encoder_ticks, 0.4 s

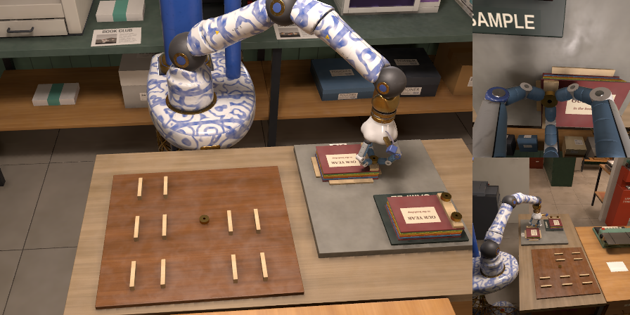R joints -63 51 -23 67 19 65 163, 430 455 66, 1 0 -100, -54 -84 -1, 19, tips 0 -20 132, 14 7 132, -15 8 132. Torso joints 573. Base. Camera 1400 -70 995, -74 12 -66, 16 99 0
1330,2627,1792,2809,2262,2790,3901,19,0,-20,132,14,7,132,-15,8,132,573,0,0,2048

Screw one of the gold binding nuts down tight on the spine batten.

1360,2624,1846,2801,2217,2787,3678,24,0,-23,132,17,9,133,-18,9,132,573,0,0,2048
